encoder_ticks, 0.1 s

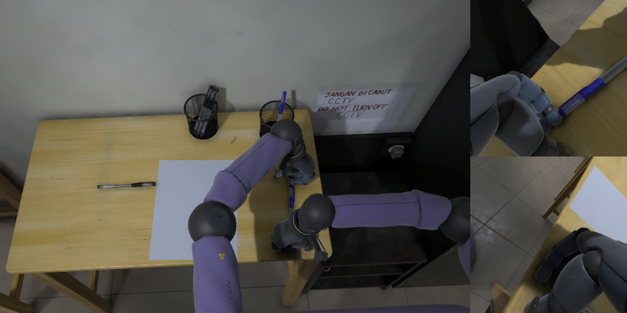R joints 105 -1 -92 88 86 -71 4, 475 100 6, -4 -34 -94, 9 94 -34, 18, tips 17 2 105, 26 36 98, 7 36 98. L joints 114 10 -109 55 -60 68 124, 664 80 7, 3 33 -94, 7 94 34, 22, tips 14 0 105, 26 -38 99, 7 -38 99. Torso joints 136. Camera 168 247 1012, 50 -2 -87, -5 -100 -1
3243,2039,1004,3044,3027,1239,2098,18,17,2,105,26,36,98,7,36,98,3341,2163,809,2673,1360,2825,3457,22,14,0,105,26,-38,99,7,-38,99,136

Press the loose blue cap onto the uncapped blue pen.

3241,2040,1005,3036,3028,1239,2089,18,17,2,105,26,36,98,7,35,97,3346,2174,806,2702,1357,2817,3473,22,14,0,105,26,-38,99,7,-38,99,136
